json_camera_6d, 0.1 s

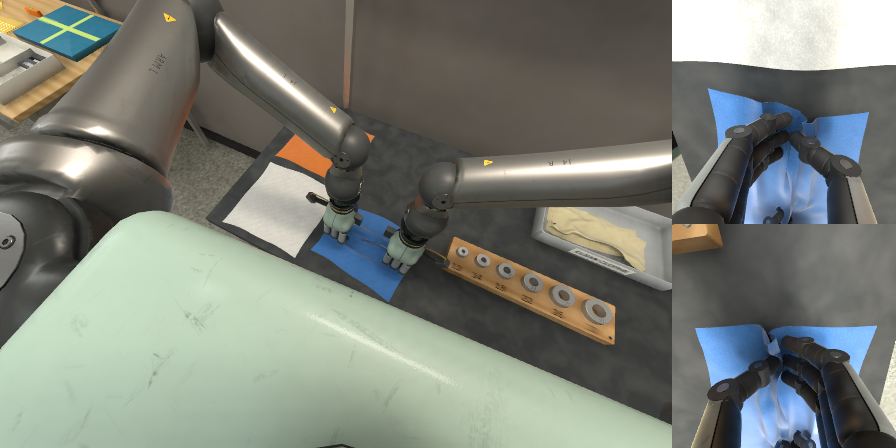R 162 94 662, -1 46 89, -51 76 -40, 1, tips 0 -14 144, 23 6 147, 0 5 147, -23 2 146. L 14 20 698, -1 45 89, 52 -76 39, 0, tips 0 15 144, 23 0 146, 0 -2 147, -23 -6 146. Base. Camera 654, 0 -44 -90
{"right": {"position": [0.162, 0.094, 0.662], "rotation": [0.861, 0.457, -0.222, -0.508, 0.762, -0.401], "gripper": 0.001, "thumb": [0.000, -0.014, 0.144], "index": [0.023, 0.006, 0.147], "middle": [0.000, 0.005, 0.147], "ring": [-0.023, 0.002, 0.146]}, "left": {"position": [0.014, 0.020, 0.698], "rotation": [-0.856, -0.465, 0.225, 0.517, -0.763, 0.388], "gripper": 0.000, "thumb": [0.000, 0.015, 0.144], "index": [0.023, 0.000, 0.146], "middle": [0.000, -0.002, 0.147], "ring": [-0.023, -0.006, 0.146]}, "base": [0.000, 0.000, 0.000]}

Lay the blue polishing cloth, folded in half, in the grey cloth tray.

{"right": {"position": [0.163, 0.093, 0.666], "rotation": [0.861, 0.458, -0.223, -0.509, 0.762, -0.400], "gripper": 0.030, "thumb": [0.000, -0.031, 0.145], "index": [0.023, 0.027, 0.148], "middle": [0.000, 0.025, 0.147], "ring": [-0.023, 0.022, 0.147]}, "left": {"position": [0.015, 0.020, 0.701], "rotation": [-0.857, -0.464, 0.225, 0.516, -0.765, 0.387], "gripper": 0.030, "thumb": [0.000, 0.033, 0.146], "index": [0.023, -0.028, 0.149], "middle": [0.000, -0.023, 0.149], "ring": [-0.023, -0.024, 0.148]}, "base": [0.000, 0.000, 0.000]}
